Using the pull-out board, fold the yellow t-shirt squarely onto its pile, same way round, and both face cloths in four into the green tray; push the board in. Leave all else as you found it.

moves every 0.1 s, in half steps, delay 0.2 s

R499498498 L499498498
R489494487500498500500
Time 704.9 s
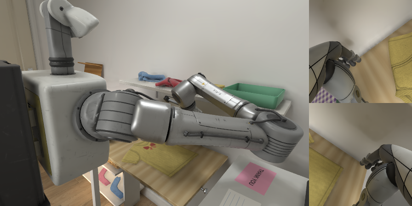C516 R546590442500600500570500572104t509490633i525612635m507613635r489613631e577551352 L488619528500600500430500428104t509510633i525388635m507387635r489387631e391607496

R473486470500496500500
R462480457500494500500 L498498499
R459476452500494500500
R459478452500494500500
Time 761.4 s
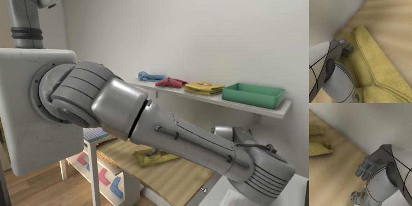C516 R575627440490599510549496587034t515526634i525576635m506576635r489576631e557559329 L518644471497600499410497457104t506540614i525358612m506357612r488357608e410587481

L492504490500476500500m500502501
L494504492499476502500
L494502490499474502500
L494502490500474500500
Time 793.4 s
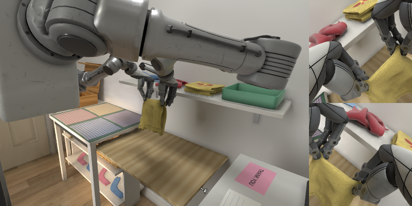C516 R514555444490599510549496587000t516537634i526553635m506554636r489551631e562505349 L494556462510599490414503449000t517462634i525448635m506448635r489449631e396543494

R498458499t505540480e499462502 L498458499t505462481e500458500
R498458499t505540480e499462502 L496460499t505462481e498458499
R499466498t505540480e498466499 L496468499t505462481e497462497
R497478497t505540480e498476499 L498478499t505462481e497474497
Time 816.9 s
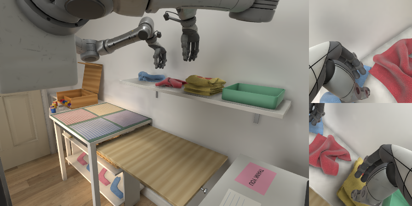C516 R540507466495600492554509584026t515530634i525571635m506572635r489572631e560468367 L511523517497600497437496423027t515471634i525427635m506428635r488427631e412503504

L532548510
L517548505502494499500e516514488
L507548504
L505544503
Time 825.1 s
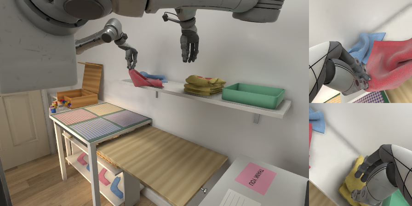C516 R539509461496600493553508585026t515530634i525571635m506572635r489572631e561468364 L468524515500600500435500424000t517457635i526444636m509442636r489449631e368504506

R488516458502498501500 L502466451500506500500t506457476
R488516458502498501500 L502468453500506500500t506457476
R489514456502498499500 L506468452500508500500t506457477
R489516454 L509472451500508500500t506457477
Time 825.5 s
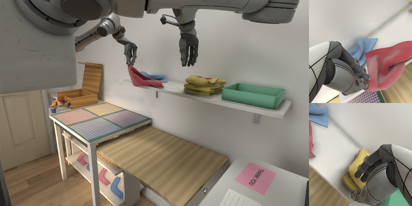C516 R536513453497600495552506586026t515530634i525571635m506572635r489572631e563470356 L469517505500600500432500427000t517457635i526444636m509442636r489449631e371502507

R489516456502498499500 L515476450498510501500t506457477e535486507
R487516455e505516466 L517480449498510501500t506457476e532472510
R487516455502498499500 L519480451500510500500t506457476e532462510
R489516456 L519480451500510500500t506457476e537472508
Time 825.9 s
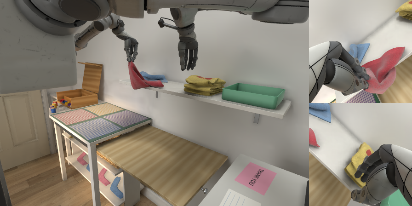C516 R534517444498600497551503586026t515530634i525571635m506572635r489572631e564472348 L471511495500600500427500431000t517457635i526444636m509442636r489449631e377500509

R489514456 L521480452500510500500t506457477e542482505
R487516455502498501500 L521482452500510500500t506457477e538474506
R486516457502498499500 L519482449498510499500t506457476e533464507
R489516456502498499500 L519480449498510499500t506457476e536468505
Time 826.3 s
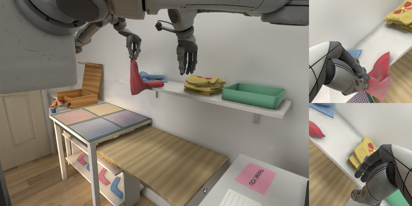C516 R532520435499600498550502587026t515530634i525571635m506572635r489572631e565473340 L476508485500600500423500436000t517457635i526444636m509442636r489449631e384494511

R489512462 L517482457500508500500t506457477e536472503
R491506477 L508488475t506457477e518482503
R496502493 L501496490500502500500t506457477
Lt506457476
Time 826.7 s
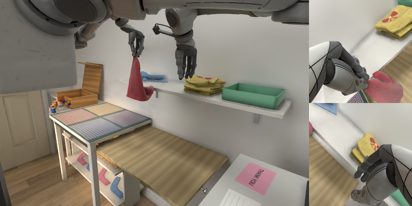C516 R530523427500600500549500587026t515530634i525571635m506572635r489572631e565474331 L480505476499600500419500441000t517457635i526444636m509442636r489449631e392487512

Lt506457476
Lt506457476
Lt506457476
L499498498t506457476
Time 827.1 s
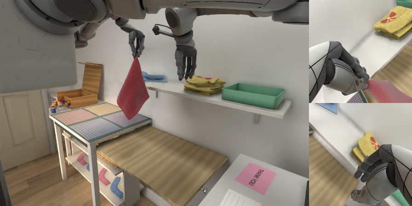C516 R530524427500600500549500587026t515530634i525571635m506572635r489572631e565474331 L480505476499600500419500441000t517457635i526444636m509442636r489449631e393485512

R499504498e499510502 L499504498t506457476e498508501
R499514498e499520502 L498516499t506457476e500518500
R498528499e499532502 L498528499t506457476e498532501
R498538499e499540502 L498538499t506457476e500540500
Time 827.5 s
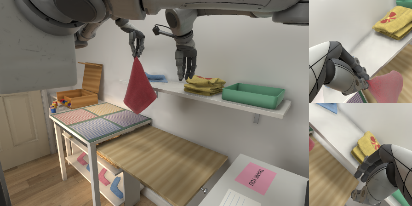C516 R530524427500600500549500587026t515530634i525571635m506572635r489572631e565475331 L480506475499600500419500441000t517457635i526444636m509442636r489449631e393486512

R498548499e499548502 L498548499t506457476e498550499
R497550497e499550502 L497548497t506457476e498552499
R497544497e499544502 L497542497t506457476e498546499
R499536498e499540502 L499536498t506457476e498540501
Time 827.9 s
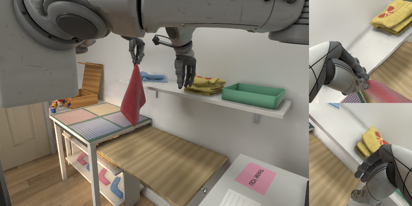C516 R530533427499600500549501587026t515530634i525571635m506572635r489572631e565482331 L480515476499600500419499441000t517457635i526444636m509442636r489449631e392494512

R499534498e499538502 L499534498t506457476e499538502
R499538498e499542502 L498536499t506457476e500542500
R498534499e499540502 L498534499t506457476e500540500
R498532499e499538502 L498534499t506457476e498536501
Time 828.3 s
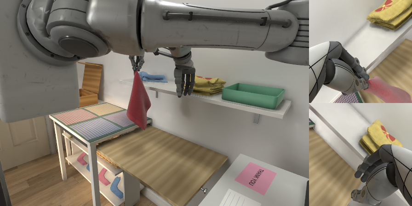C516 R530542427500600500549500587026t515530634i525571635m506572635r489572631e565491331 L480523476499600500419500441000t517457635i526444636m509442636r489449631e392502512

R498536499e499540502 L497538497t506457476e499538502
R497542497e499546502 L497542497t506457476e500546500
R498540499e499542502 L499538498t506457476e500544500
R498532499e499536502 L498530499t506457476e500536500
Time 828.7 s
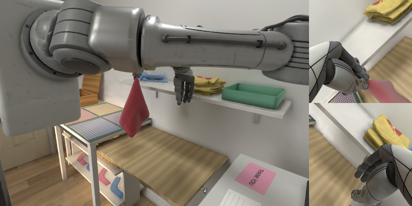C516 R530550427500600500549500587026t515530634i525571635m506572635r489572631e565499331 L480531476499600500419500441000t517457635i526444636m509442636r489449631e392510512

R498530499e499534502 L498530499t506457476e500534500
R497530497e499534502 L499530498t506457476e499534502
R499534498e499538502 L499534498t506457476e502540501
R499538498e499542502 L499538498t506457476e499542502
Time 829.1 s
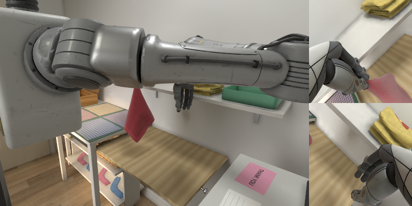C516 R530557427499600500549500587026t515530634i525571635m506572635r489572631e565506331 L480538476499600500419500441000t517457635i526444636m509442636r489449631e392518511

R498540499e499546502 L498542499t506457476e498546501
R498538499e499544502 L498538499t506457476e500542500
R498528499e499536502 L498526499t506457476e501534502
R499516498e499524502 L499514498t506457476e501522502
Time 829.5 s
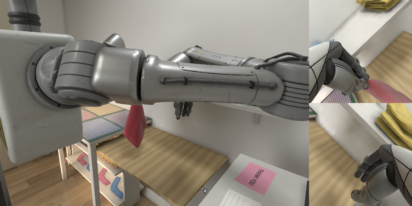C516 R530565427499600500549500587026t515530634i525571635m506572635r489572631e565514331 L480547476499600500419500441000t517457635i526444636m509442636r489449631e392526512

R497504497 Lt506457476
Lt506457476
Lt506457476
R498500499 Lt506457476
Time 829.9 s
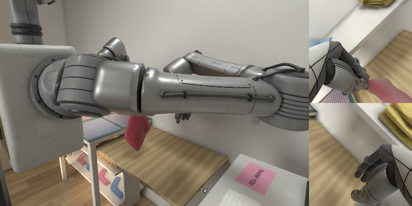C516 R530568427500600500549500587026t515530634i525571635m506572635r489572631e565519331 L480549476499600500419500441000t517457635i526444636m509442636r489449631e393530512

Lt506457476
Lt506457476
Lt506457476
Lt506457476
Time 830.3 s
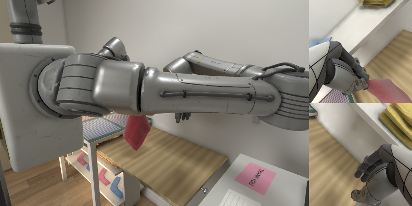C516 R530568427500600500549500587026t515530634i525571635m506572635r489572631e565519331 L480550476499600500419500441000t517457635i526444636m509442636r489449631e393530512

Lt506457476
Lt506457476
Lt506457476
Lt506457476
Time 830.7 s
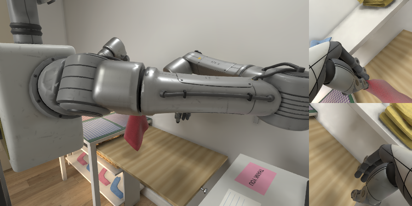C516 R530568427500600500549500587026t515530634i525571635m506572635r489572631e565519331 L480550476499600500419500441000t517457635i526444636m509442636r489449631e393530512

Lt506457476
Lt506457476
L496498499500502500500t506457476
L498500499500512500500t506457476
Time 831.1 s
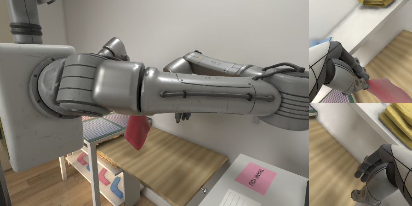C516 R530568427500600500549500587026t515530634i525571635m506572635r489572631e565519331 L480550476499600500419500441000t517457635i526444636m509442636r489449631e393530512

L498502499501524498500t506457476
L499504502499530498500t506457476
L499504502498532499500t506457477
L500504500500530500500t506457477
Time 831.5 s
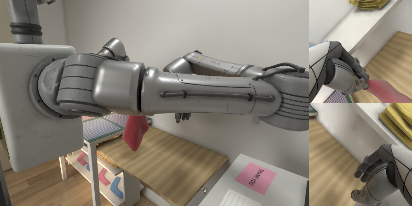C516 R530568427499600500549500587026t515530634i525571635m506572635r489572631e565519331 L480550476500600500413500451000t517457635i526444636m509442636r489449631e390531512

L500504500500530500500t506457477
L500504500501530498500t506457477
L500504500501532498500t506457476i493524488
L498504499500530500500t506457476
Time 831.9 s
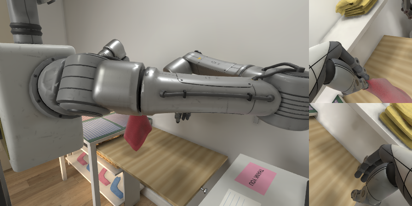C516 R530568427499600500549500587026t515530634i525571635m506572635r489572631e565519331 L480551476499600500404499471000t517457635i526444636m509442636r489449631e385532512

L500502500498530499500t506457477
L500504500498530499500t506457477
L499504502500530500500t506457477
L499504502500530500500t506457477
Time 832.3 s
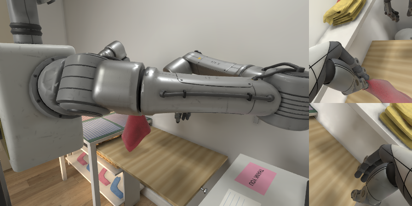C516 R530568427500600500549500587026t515530634i525571635m506572635r489572631e565519331 L481552476500600500400500493000t517457635i526444636m509442636r489449631e381532512

L500502500500530500500t506457477
L500502500500532500500t506457477
L500502500500530500500t506457477i493525488
L500504500500530500500t506457477
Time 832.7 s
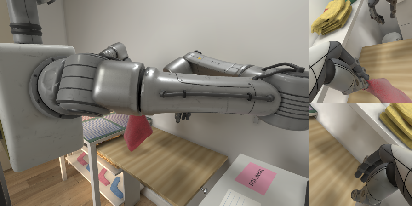C516 R530568427500600500549500587026t515530634i525571635m506572635r489572631e565519331 L481553477499600500401499515000t517457635i526443636m509442636r489449631e379532512

L500504500499530498500t506457477m496515493
L500504500498530499500t506456476
L500504500500530500500t506456476
L500504500500532500500t506456476
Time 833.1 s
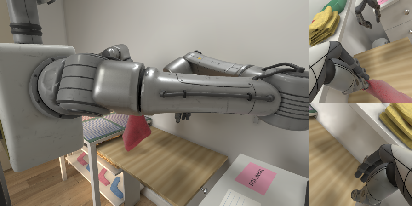C516 R530568427500600500549500587026t515530634i525571635m506572635r489572631e565519331 L481555477500600500407500536000t517457635i526444636m506444636r489449631e379532512

L500502500500530500500t506456476
L500502500500530500500t506456476
L500502500500530500500t506456476
L500504500500530500500t506457476
